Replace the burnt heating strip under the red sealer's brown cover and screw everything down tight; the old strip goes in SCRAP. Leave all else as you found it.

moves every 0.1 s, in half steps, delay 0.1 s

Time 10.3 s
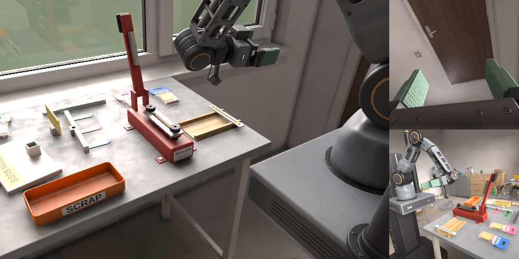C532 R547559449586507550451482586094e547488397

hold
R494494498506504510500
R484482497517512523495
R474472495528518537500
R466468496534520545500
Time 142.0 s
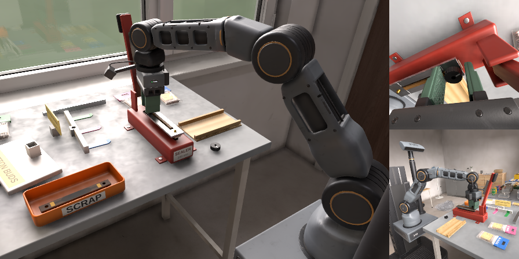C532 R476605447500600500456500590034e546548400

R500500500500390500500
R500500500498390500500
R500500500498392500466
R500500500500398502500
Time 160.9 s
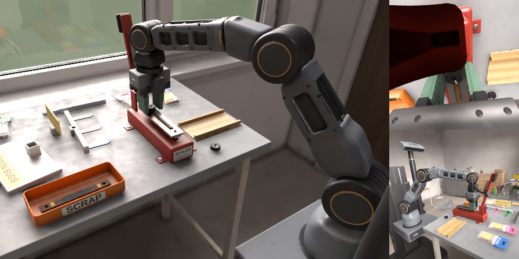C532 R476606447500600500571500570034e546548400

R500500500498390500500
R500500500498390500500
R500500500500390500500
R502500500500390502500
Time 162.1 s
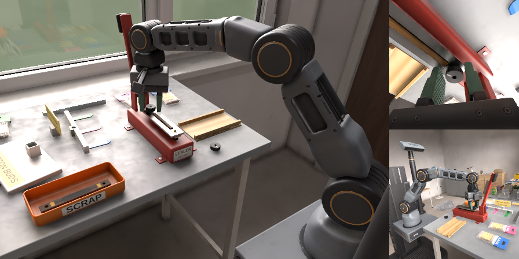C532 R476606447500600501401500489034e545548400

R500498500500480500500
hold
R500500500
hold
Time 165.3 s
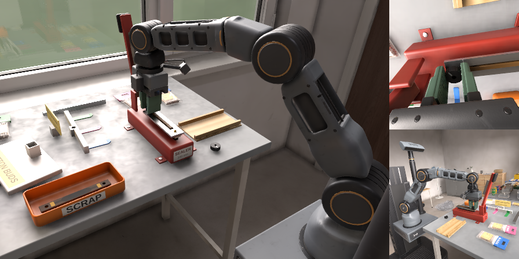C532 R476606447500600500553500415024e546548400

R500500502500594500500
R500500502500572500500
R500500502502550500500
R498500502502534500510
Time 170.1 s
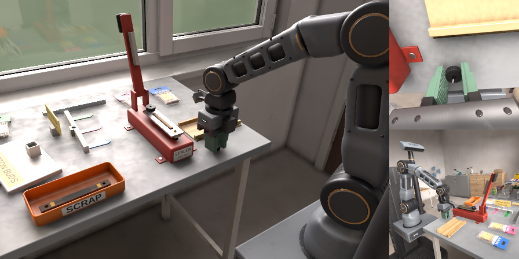C532 R521623428500600500575500567024e577530381

hold
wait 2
R498472500500482500500
R496444498500458500500
R490432496500438500500
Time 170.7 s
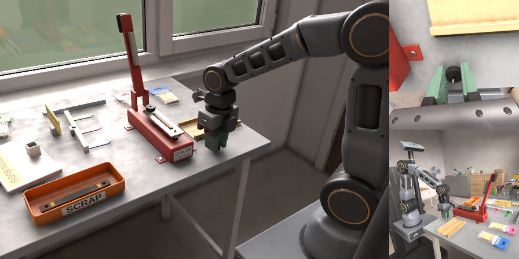C532 R521620428500600500571500570023e577530381

R482436497500426500500
R474440495500420500500
R472448493500420500500
R472464493498420500500
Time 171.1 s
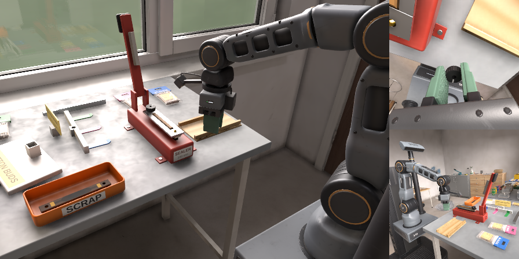C532 R518606427500600501525500597023e580530378

R474478495498418500500
R476488495500418502500
R478490495500418502500
R476494495500418500500
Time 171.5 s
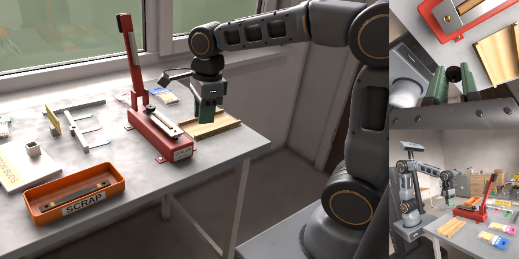C532 R512600426500600500464500593023e578530379

R474496495500420500500
R472496493500420502500
R472496493500420502500
R474500493500418500500
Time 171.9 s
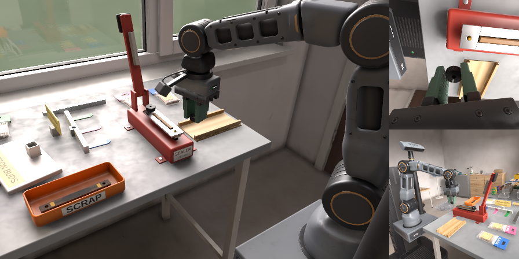C532 R506599425500600500417499555023e575531380

R474500493500418500500
R472500493498422500500
R468502493498426500500
R470506495500438502500
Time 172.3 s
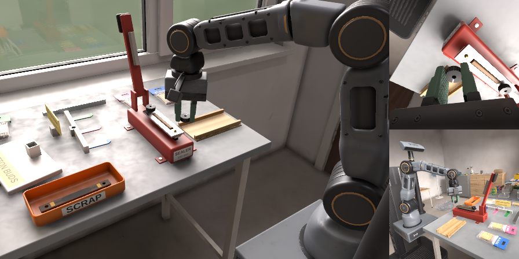C532 R500599423500600500400500497023e571532382

R478508495500454502500
R488504497500476500500
hold
hold
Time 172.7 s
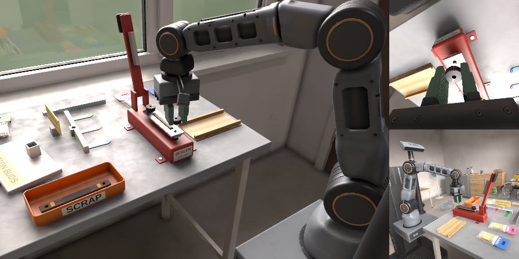C532 R495600422500600500407500463023e567533383

hold
R500512498500500500500
R500524498
R500524498
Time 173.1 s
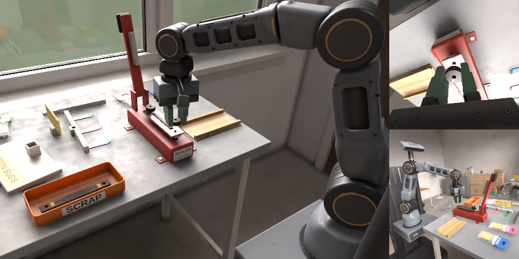C532 R495601422500600500407500463023e567533383

R500516500
R502512500
R502510500
R502508498
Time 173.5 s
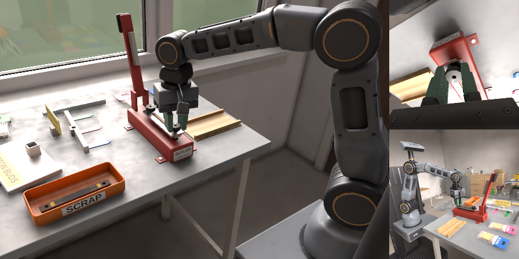C532 R495605422500600500407500463023e566533384

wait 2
R502508500500546500500
R502508500500592500500
R502508500500608500500
R500508500500610498500
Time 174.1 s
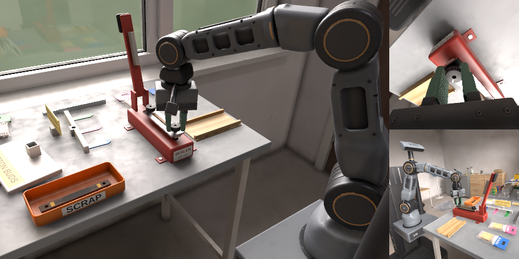C532 R495605422499600500400499495023e566533384

R500508500500612498500
R500508500500612498500
R500506500500610498500
R500506500500612498500
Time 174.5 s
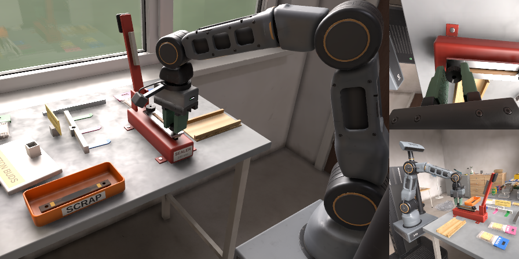C532 R495605422499600500429499570023e566533384

R500506502500612498500
R500506502500610498500
R500506502500612498500
R500506502500612498500
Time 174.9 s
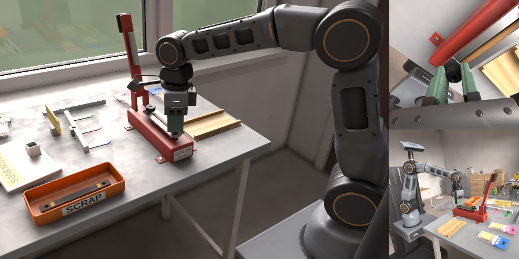C532 R495605422499600501504499600023e566533384

R502506502500612500500
R502506502500612500500
R502506502500612498500
R502504502500610498500
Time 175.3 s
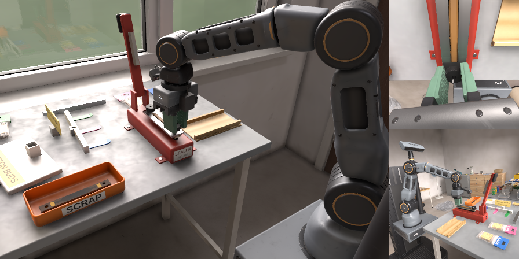C532 R495605422499600501577500564023e566533384

R502504502500610498500
R502504502500612498500
R502504502500612500500
R502502502500612498500
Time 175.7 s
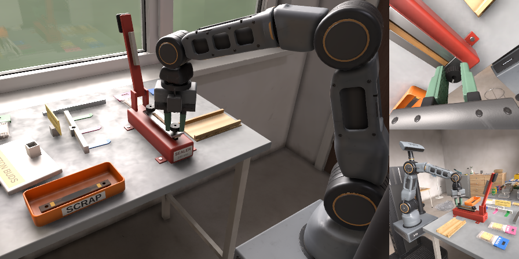C532 R495605422499600500599501487023e566533384

R502500502500610498500
R502498502500610500500
R502496502500612498500
R502496500500612498500
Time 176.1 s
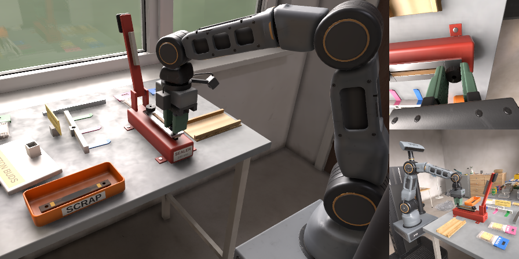C532 R495605422499600500557501418023e566533384

R502494500500610498500
R502494500500602498500
R502492500500564500500
R502492500500522500500
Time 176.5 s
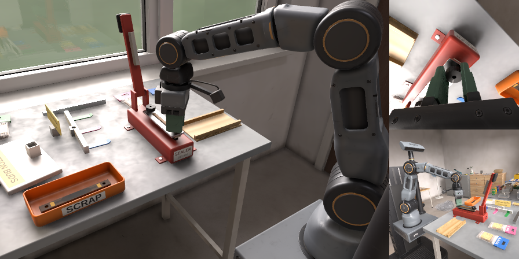C532 R495605422500600500480500402023e566533384

hold
hold
R502498502
R502502500500500500511
hold
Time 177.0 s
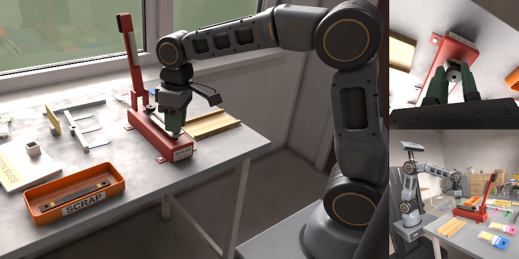C532 R495605422499600500470500405023e566533384

hold
hold
hold
hold
R500500502500454500500
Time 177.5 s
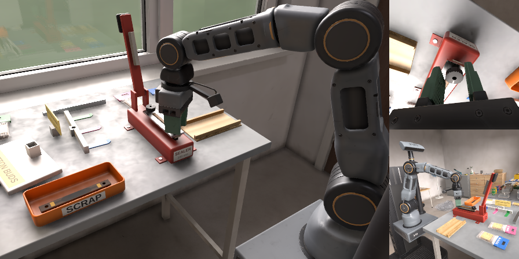C532 R495605422499600500470500405034e566533384

R500500502500408500500
R498500500500392500500
R498500500500392500500
R500500500500390500500
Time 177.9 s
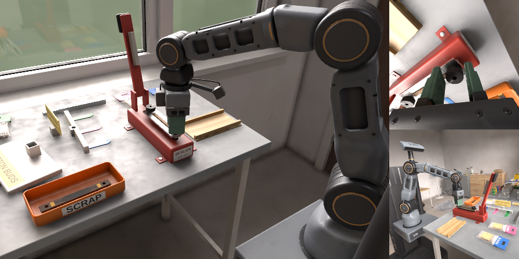C532 R495605422500600500524500403034e566533384

R502500500500390500500
R500500500498390500500
R500500500498392500500
R500500500498390502500
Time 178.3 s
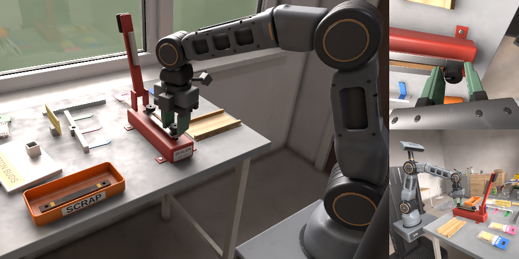C532 R495605422500600500588500453034e566533384

R500500500500390502500
R500500500500390500500
R500500500500390500500
R500500500500390500500
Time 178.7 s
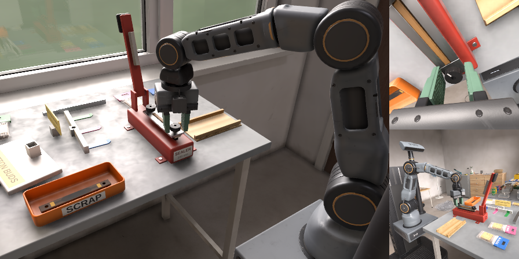C532 R495605422500600500594500533034e566533384

R500500500500390500500
R500500500498390500500
R500500500498392500500
R500500500500390500500
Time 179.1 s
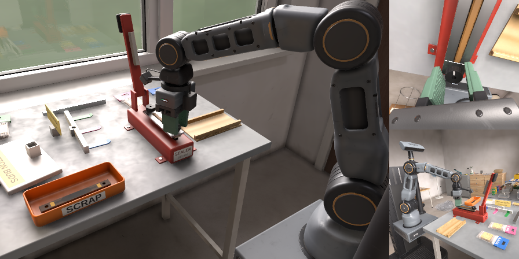C532 R495605422500600500539500592034e566533384

R500498500500390502500
R500498500500392502500
R502500500500392500500
R500500500500390500500
